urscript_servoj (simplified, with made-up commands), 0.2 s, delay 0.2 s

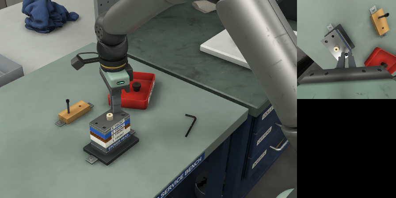R joints -4 35 -10 95 8 51 111, 588 -25 107, 0 1 -100, 87 -49 -1, 9. Torso joints 572. Camera -35 583 741, 53 -63 -58, -77 -64 0
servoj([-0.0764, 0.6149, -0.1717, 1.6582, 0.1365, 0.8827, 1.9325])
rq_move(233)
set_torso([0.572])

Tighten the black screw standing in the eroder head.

servoj([-0.1640, 0.6232, -0.2938, 1.6645, 0.2293, 0.8862, 2.3537])
rq_move(211)
